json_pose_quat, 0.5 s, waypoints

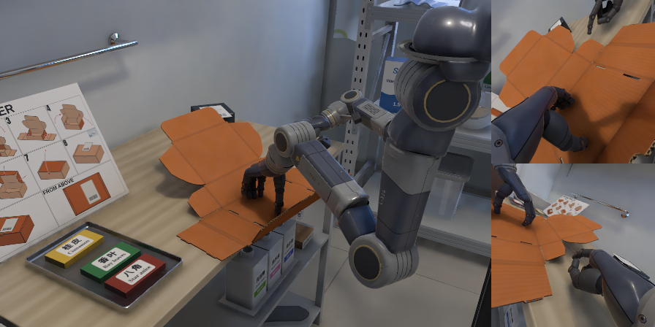R 500 -263 773, 20 43 -88, 68 59 44, 0, tips 33 78 94, 29 109 121, 5 40 64, -10 38 59, -22 37 55. L 436 38 778, -1 1 -100, -86 51 1, 74, tips 15 -3 124, 21 -91 125, 4 -92 125, -12 -92 122, -28 -93 108. Base. Camera -22 970 1372, 44 -79 -43, -87 -50 2
{"right": {"position": [0.500, -0.263, 0.773], "rotation": [0.009, 0.384, 0.891, 0.243], "gripper": 0.000, "thumb": [0.033, 0.078, 0.094], "index": [0.029, 0.109, 0.121], "middle": [0.005, 0.040, 0.064], "ring": [-0.010, 0.038, 0.059], "little": [-0.022, 0.037, 0.055]}, "left": {"position": [0.436, 0.038, 0.778], "rotation": [0.000, 0.494, -0.870, -0.005], "gripper": 0.074, "thumb": [0.015, -0.003, 0.124], "index": [0.021, -0.091, 0.125], "middle": [0.004, -0.092, 0.125], "ring": [-0.012, -0.092, 0.122], "little": [-0.028, -0.093, 0.108]}, "base": [0.000, 0.000, 0.000]}

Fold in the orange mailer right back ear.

{"right": {"position": [0.476, -0.255, 0.759], "rotation": [-0.152, 0.412, 0.864, 0.247], "thumb": [0.033, 0.078, 0.095], "ring": [-0.010, 0.038, 0.058]}, "left": {"position": [0.433, 0.039, 0.770], "rotation": [0.011, 0.494, -0.869, -0.018], "gripper": 0.073, "thumb": [0.014, -0.003, 0.124], "middle": [0.003, -0.090, 0.126], "little": [-0.027, -0.093, 0.108]}}
